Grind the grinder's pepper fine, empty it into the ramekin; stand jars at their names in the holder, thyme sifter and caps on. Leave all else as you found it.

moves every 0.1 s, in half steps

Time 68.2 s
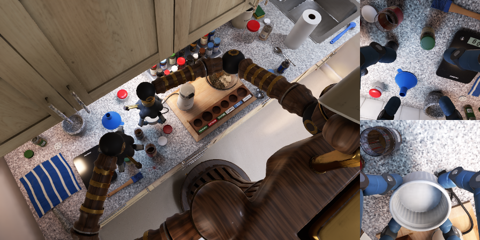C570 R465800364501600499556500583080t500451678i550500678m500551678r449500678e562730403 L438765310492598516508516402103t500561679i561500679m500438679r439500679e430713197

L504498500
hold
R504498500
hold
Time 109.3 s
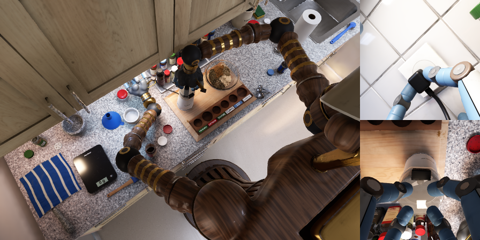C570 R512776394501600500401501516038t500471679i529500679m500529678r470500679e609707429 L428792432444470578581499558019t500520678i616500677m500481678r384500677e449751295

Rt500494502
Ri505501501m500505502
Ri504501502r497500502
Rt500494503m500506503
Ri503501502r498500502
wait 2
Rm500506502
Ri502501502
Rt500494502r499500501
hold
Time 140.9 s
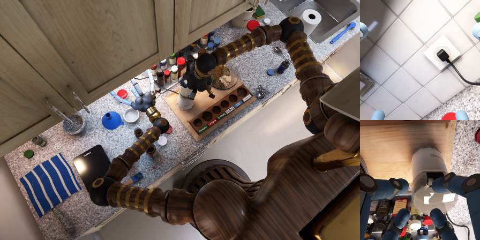C570 R519775395490599513402488518055t500463679i538500679m500537679r462500679e620707430 L439779402442495581581499558195t500610679i610500679m500391679r390500679e430741263

hold
hold
hold
hold
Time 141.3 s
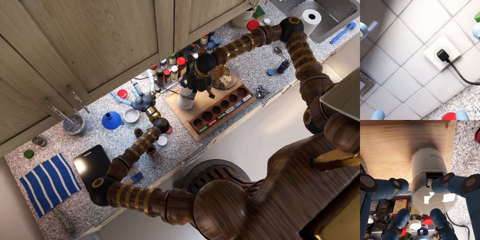C570 R519776395490599513402488518055t500463679i537500679m500537679r462500679e620707430 L439779402442495581581499558195t500610679i610500679m500391679r390500679e430741263

hold
Ri510500505
hold
hold
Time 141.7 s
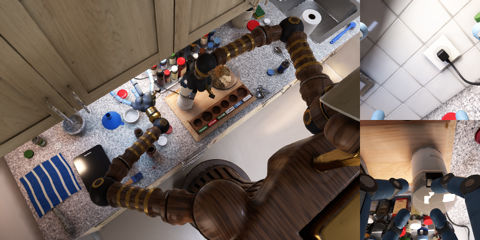C570 R519775395490599513402488518055t500463679i536500679m500537679r462500679e620707430 L439779402442495581581499558195t500610679i610500679m500391679r390500679e430741263

Ri511500504
hold
Ri512500504
hold
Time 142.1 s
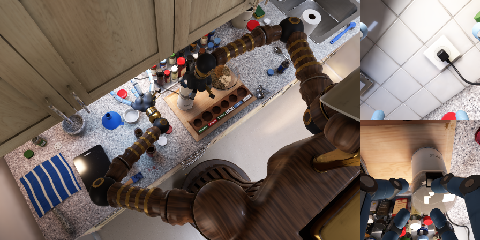C570 R519775395490599513402488518055t500463679i536500679m500537679r462500679e620707430 L439779402442495581581499558195t500610679i610500679m500391679r390500679e430741263

hold
hold
hold
Ri513500504
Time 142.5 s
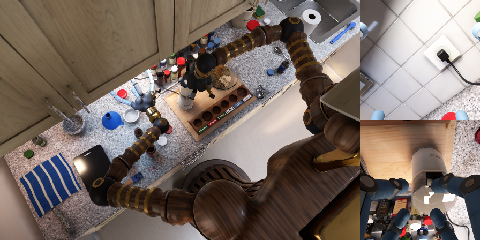C570 R519775395490599513402488518055t500463679i537500679m500537679r462500679e620707430 L439779402442495581581499558195t500610679i610500679m500391679r390500679e430741263

Ri513500503
hold
hold
hold
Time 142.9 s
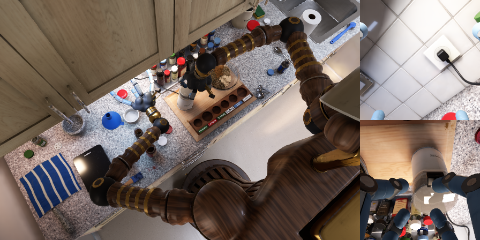C570 R519775395490599513402488518055t500463679i538500679m500537679r462500679e620707430 L439779402442495581581499558195t500610679i610500679m500391679r390500679e430741263

hold
Ri510500504
hold
hold
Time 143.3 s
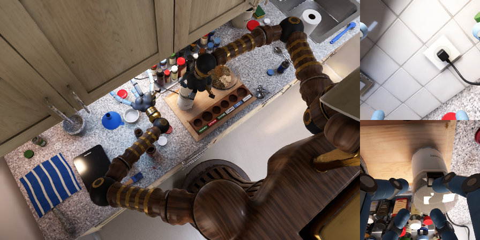C570 R519775395490599513402488518055t500463679i539500679m500537679r462500679e620707430 L439779402442495581581499558195t500610679i610500679m500391679r390500679e430741263

hold
Ri509499504
hold
hold
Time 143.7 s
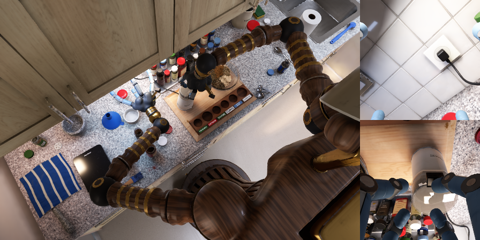C570 R519775395490599513402488518055t500463679i537500679m500537679r462500679e620707430 L439779402442495581581499558195t500610679i610500679m500391679r390500679e430741263

hold
hold
hold
hold
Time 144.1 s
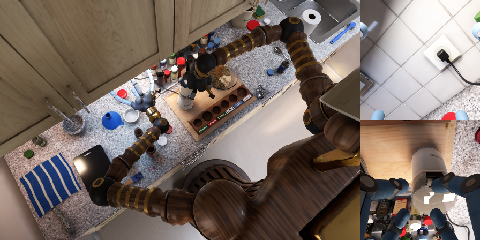C570 R519776395490599513402488518055t500463679i537500679m500537679r462500679e620707430 L439779402442495581581499558195t500610679i610500679m500391679r390500679e430741263

hold
Ri510500505
hold
hold
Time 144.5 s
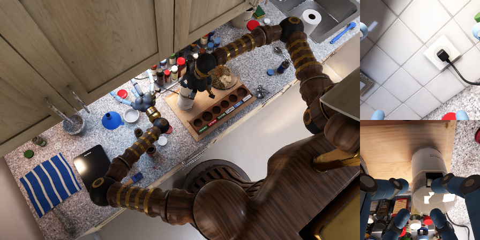C570 R519775395490599513402488518055t500463679i536500679m500537679r462500679e620707430 L439779401442495581581499558195t500610679i610500679m500391679r390500679e430741263

Ri511500504
hold
Ri512500504
hold
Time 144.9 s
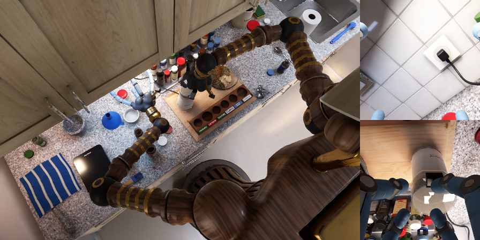C570 R519775395490599513402488518055t500463679i536500679m500537679r462500679e620707430 L439779402442495581581499558195t500610679i610500679m500391679r390500679e430741263

hold
hold
hold
Ri513500504
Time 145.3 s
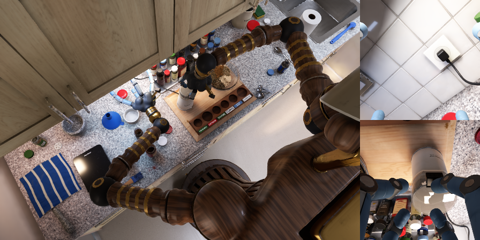C570 R519775395490599513402488518055t500463679i537500679m500537679r462500679e620707430 L439779402442495581581499558195t500610679i610500679m500391679r390500679e430741263

Ri513500503 L503500497501500498500t500496500i496500500m500503500r504500500
L508500492503500493500t500490500i490500500m500509500r510500500
L516502483509500484500t500488500i488500500m500511500r512500500
L530506471517498470500t500490500i489500500m500510500r511500500
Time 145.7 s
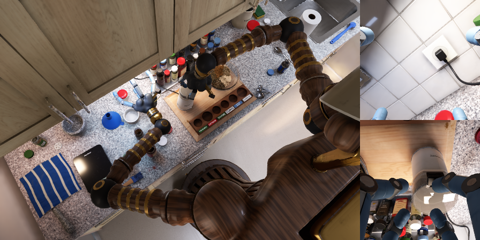C570 R519775395490599513402488518055t500463679i538500679m500537679r462500679e620707430 L440779400442496581581492558181t500600679i600500679m500400679r400500679e431742261

L542508463525498461500t500493500i496500500m500503500r504500500
L554510460531498452500t500495500i496500500m500503500r504500500
Ri510499504 L560514456535498450500t500501500m500503500r503500500
L561516454538498447500t500501500
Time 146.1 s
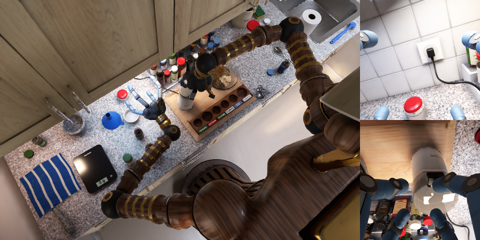C570 R519775395490599513402487518055t500463679i539500679m500537679r462500679e620707430 L452782390439500580568448551169t500594679i593500679m500406679r407500679e438755251

Ri509499504 L559516453536496446500t500502500m500501500r502500500
L557516448535496443500t500491501i486500501m500513501r514500501
L555514443533496442500t500498500i499500500m500502500r501500500e553548442
L552514439530494441500m500499499r497500499e550540439
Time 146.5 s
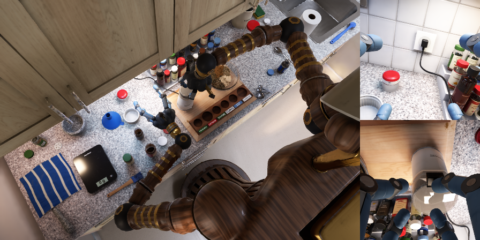C570 R519775395490599513402487518055t500463679i538500679m500537679r462500679e620707430 L465786378438506578535413535159t500590680i588500680m500412680r413500679e450767239

L550514439528494440500r493500499e546532443
L551514441529492443500e542526448
L555514447528492445500e543526455
Ri509499504 L561512454528492445500e546526463
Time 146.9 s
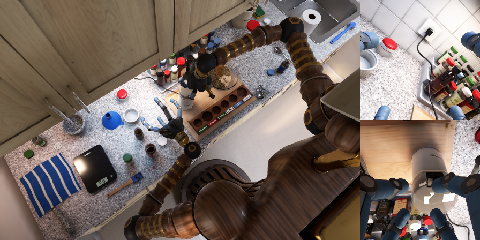C570 R519775395490599513402487518055t500463679i537500679m500537679r462500679e620707430 L476789366439517578491401514165t500592679i592500679m500408679r408500679e459773227

L565512460527492446500e547526472
L565510469526490455500e524516499
L566508478526490459500e483498545
R501508498503500499500i510499504 L571510487527492462500e460488579
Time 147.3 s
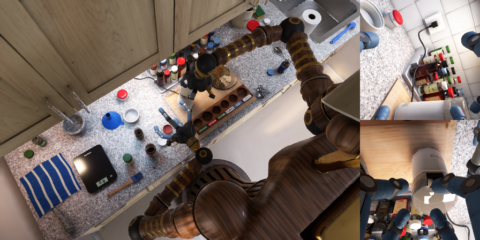C570 R519775395490599513402487518055t500463679i537500679m500537679r462500679e620707430 L491791360441521578457410492165t500592679i592500679m500408679r408500679e463775227

L573510492530492465500e470494591
L576508500529492469500e502512581
L579508508525494472500e533530560
Ri511500504 L573508518519496480500e554538542
